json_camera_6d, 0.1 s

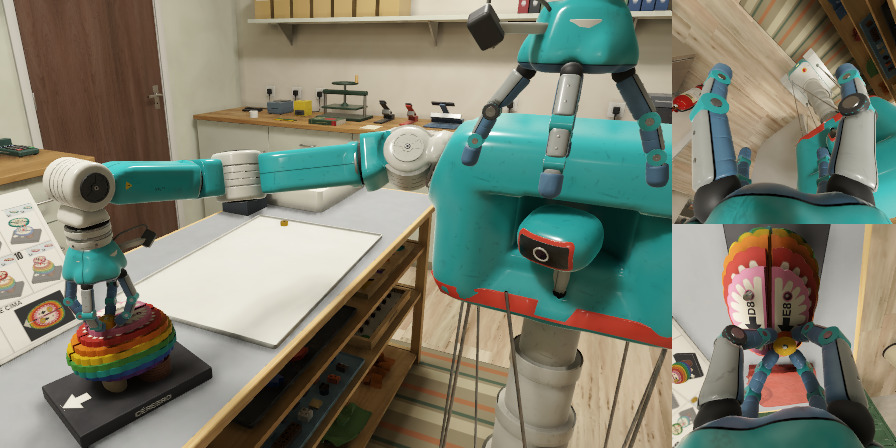R -353 144 737, -1 93 36, 7 35 -93, 24, tips 0 -19 121, 21 0 122, 0 18 121, -18 0 121. L 189 -52 412, -1 94 35, -89 -16 42, 126, tips 0 73 123, 73 0 123, 0 -73 123, -73 0 123. Base. Camera 550, 1 -94 -35
{"right": {"position": [-0.353, 0.144, 0.737], "rotation": [0.997, -0.019, 0.070, 0.073, 0.355, -0.932], "gripper": 0.024, "thumb": [0.000, -0.019, 0.121], "index": [0.021, 0.000, 0.122], "middle": [0.000, 0.018, 0.121], "ring": [-0.018, 0.000, 0.121]}, "left": {"position": [0.189, -0.052, 0.412], "rotation": [-0.450, 0.307, -0.838, -0.893, -0.165, 0.419], "gripper": 0.126, "thumb": [0.000, 0.073, 0.123], "index": [0.073, 0.000, 0.123], "middle": [0.000, -0.073, 0.123], "ring": [-0.073, 0.000, 0.123]}, "base": [0.000, 0.000, 0.000]}

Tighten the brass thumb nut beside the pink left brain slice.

{"right": {"position": [-0.354, 0.143, 0.736], "rotation": [0.859, -0.176, 0.480, 0.511, 0.306, -0.803], "gripper": 0.028, "thumb": [0.000, -0.018, 0.123], "index": [0.023, 0.000, 0.123], "middle": [0.000, 0.022, 0.123], "ring": [-0.019, 0.000, 0.123]}, "left": {"position": [0.189, -0.052, 0.412], "rotation": [-0.451, 0.306, -0.839, -0.893, -0.165, 0.419], "gripper": 0.126, "thumb": [0.000, 0.073, 0.123], "index": [0.073, 0.000, 0.123], "middle": [0.000, -0.073, 0.123], "ring": [-0.073, 0.000, 0.123]}, "base": [0.000, 0.000, 0.000]}
